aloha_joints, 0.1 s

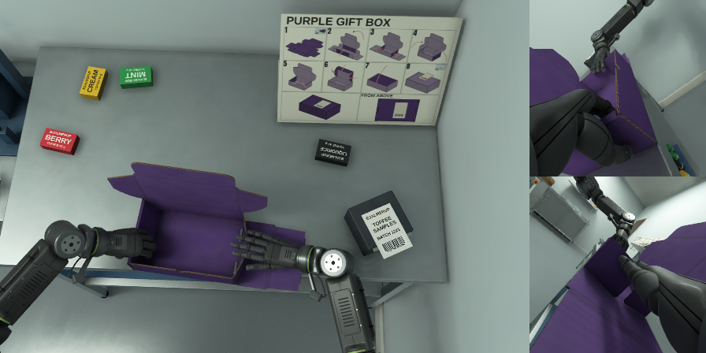R joints 51 39 -46 66 122 -68 -78, 588 -166 853, 10 51 -85, 16 84 52, 25, tips 47 87 63, 23 120 82, 4 129 85, -15 122 80, -33 104 69. L joints 77 40 -79 76 118 -60 -58, 581 120 883, 3 -17 -99, -14 98 -17, 27, tips 10 -19 104, 18 -56 105, 4 -59 105, -11 -60 102, -23 -60 91. Torso joints 637. Base. Camera 325 -181 2160, 34 1 -94, 5 -100 1
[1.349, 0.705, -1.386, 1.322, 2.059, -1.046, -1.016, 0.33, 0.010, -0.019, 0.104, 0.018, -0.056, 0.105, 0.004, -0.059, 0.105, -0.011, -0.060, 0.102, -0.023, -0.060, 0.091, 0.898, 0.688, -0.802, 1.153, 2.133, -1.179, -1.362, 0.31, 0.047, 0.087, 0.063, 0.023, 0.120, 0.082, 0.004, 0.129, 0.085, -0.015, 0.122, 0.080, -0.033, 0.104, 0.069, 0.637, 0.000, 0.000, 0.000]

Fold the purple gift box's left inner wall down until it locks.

[1.334, 0.705, -1.382, 1.317, 2.064, -1.040, -1.031, 0.13, 0.013, -0.024, 0.103, 0.017, -0.057, 0.105, 0.004, -0.059, 0.105, -0.011, -0.059, 0.102, -0.024, -0.060, 0.091, 0.906, 0.681, -0.816, 1.142, 2.117, -1.181, -1.354, 0.28, 0.047, 0.087, 0.063, 0.026, 0.116, 0.086, 0.004, 0.129, 0.085, -0.019, 0.116, 0.086, -0.033, 0.106, 0.066, 0.637, 0.000, 0.000, 0.000]
